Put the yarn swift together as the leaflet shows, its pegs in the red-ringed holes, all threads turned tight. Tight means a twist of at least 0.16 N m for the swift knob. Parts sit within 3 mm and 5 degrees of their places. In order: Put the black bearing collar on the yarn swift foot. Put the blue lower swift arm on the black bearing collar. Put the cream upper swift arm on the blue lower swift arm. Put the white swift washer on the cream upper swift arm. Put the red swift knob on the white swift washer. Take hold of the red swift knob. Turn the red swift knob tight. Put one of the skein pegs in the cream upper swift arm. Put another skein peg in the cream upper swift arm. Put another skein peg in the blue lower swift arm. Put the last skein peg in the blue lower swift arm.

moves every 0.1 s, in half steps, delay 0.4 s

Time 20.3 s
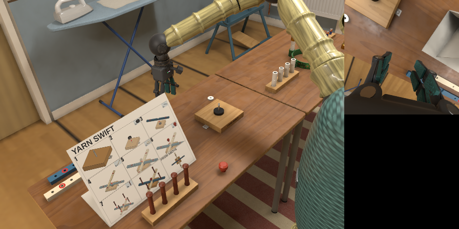C538 R468696540501600499439499421056e578599560

R439500472500538502500
R439500472500538500500e441496462
R439504472500536500500e441502462
R439506472502536502500e443502460
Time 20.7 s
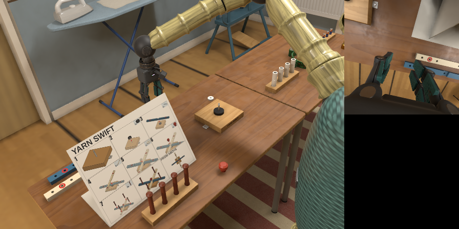C538 R454696535500600499419500441054e564596552

R441508470502536502500
R443508468500536500500
R443512466500536500500
R443516466500536502500
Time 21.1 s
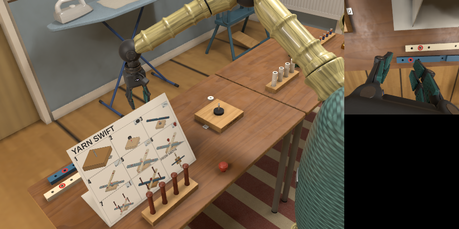C538 R438697528500600500405500470054e550596543

R445516466500536502500e447514458
R445518464500536500500e447518458
R445520464500536500500e447520456
R447522464500536502500e451520454
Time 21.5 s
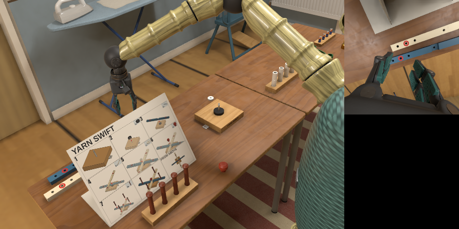C538 R427699522500600500400500494054e537597532

R449522464500536502500e451524454
R449524466502536502500e451526454
R461520475502528500500
R482510487500512500500
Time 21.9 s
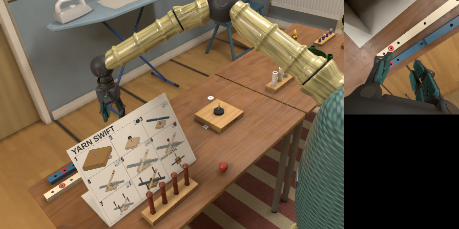C538 R413704513500600500403500526054e525602522

hold
hold
hold
R478516485500516500500
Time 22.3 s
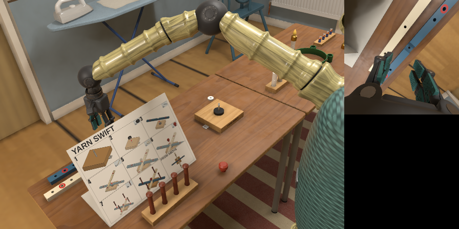C538 R405708507501600500410500544054e518606515

R461532475500532500500
R461546473500534500500
R475548483500532500500
R490544494500528502500
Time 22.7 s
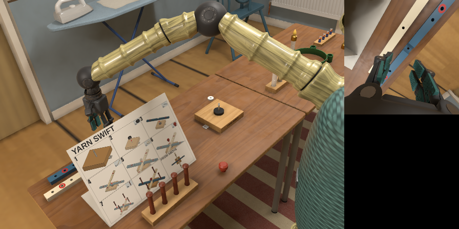C538 R405708507500600500411500546054e516607513

R496540498500522502500e490520498
R500530498500516500500e492516500
R500522500500510500500e496510500
R500512498e500504500
